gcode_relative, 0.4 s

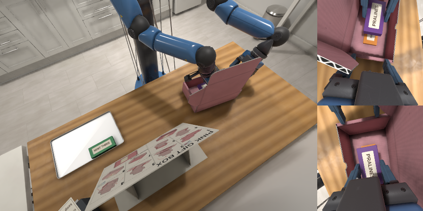R 532 60 89, 5 33 -94, 99 -15 0, 55. L 548 205 85, -9 -54 -84, -99 16 0, 80. Base. Camera 811 -344 692, -45 19 -87, 49 87 -6

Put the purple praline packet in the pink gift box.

T1 G91 G1 X-0.4 Y-0.6 Z-48.1 A0.0 B0.0 C0.0 S45.2
T2 G91 G1 X0.0 Y0.0 Z0.0 A0.0 B0.0 C0.0 S80.3
